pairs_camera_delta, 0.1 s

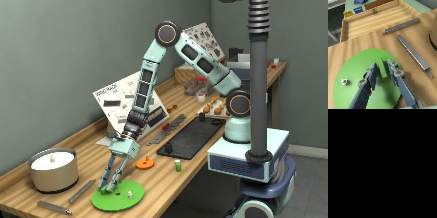R -208 277 1288, -37 86 -35, -82 -12 57, 29. Base. Camera 714, -9 -94 -34

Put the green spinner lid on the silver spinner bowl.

position x=+0 y=+0 z=+0 rotation rx=+0.0 ry=+0.1 rz=+0.0 grip=-29 | base forward=+0 left=+0 turn_left=+0.0
